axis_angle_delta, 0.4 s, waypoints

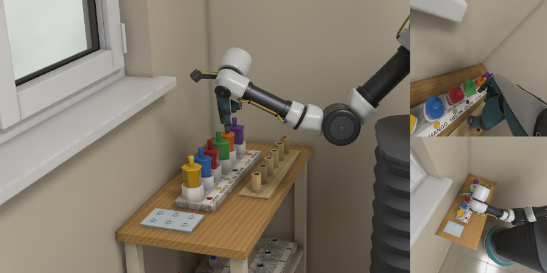R 552 -275 193, 1 0 -100, 29 -96 0, 40, tips 15 9 124, 15 84 126, 6 43 72, -10 41 62, -22 39 58. Base. Camera 302 1498 809, 16 -93 -34, -99 -16 -5

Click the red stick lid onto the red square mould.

position: -5.6 1.3 4.1; rotation: 0.17 0.98 -0.13 0.4; gripper: 4.0; thumb: 0.0 0.0 0.0; index: 0.0 0.0 0.0; middle: 0.0 0.0 0.2; ring: -0.1 0.0 0.3; little: 0.0 0.0 0.2
base: 0.0 0.0 0.0
